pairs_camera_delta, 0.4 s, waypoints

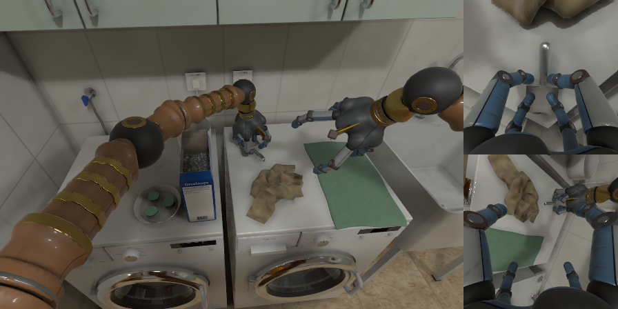R 269 -45 686, -29 23 93, 34 -88 33, 176, tips 0 -98 179, 98 0 179, 0 98 179, -98 0 179. L 89 -41 1018, 18 59 79, -23 80 -55, 44, tips 0 32 179, 32 0 179, 0 -32 179, -31 0 179. Camera 711, 0 -73 -69

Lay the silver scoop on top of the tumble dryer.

R: position x=+0 y=+0 z=+0 grip=+1 thumb thumb_x=+0 thumb_y=+1 thumb_z=+0 index index_x=+0 index_y=+0 index_z=+0 middle middle_x=+0 middle_y=+0 middle_z=+0 ring ring_x=+0 ring_y=+0 ring_z=+0 | L: position x=+1 y=-36 z=-35 rotation rx=+2.0 ry=+0.3 rz=-0.3 grip=+10 thumb thumb_x=+0 thumb_y=+8 thumb_z=+0 index index_x=+7 index_y=+0 index_z=+0 middle middle_x=+0 middle_y=-8 middle_z=+0 ring ring_x=-8 ring_y=+0 ring_z=+0
